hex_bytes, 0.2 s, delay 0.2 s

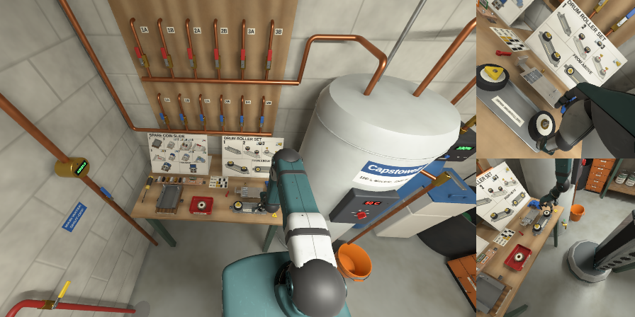R 149 1035 537, 0 100 1, 0 -1 100, 44, tips 15 6 124, 16 87 125, 6 43 72. Camera 1106, 0 75 66, 100 0 0

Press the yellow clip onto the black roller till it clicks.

8008047FA8008008008818008008007F9814800800800800
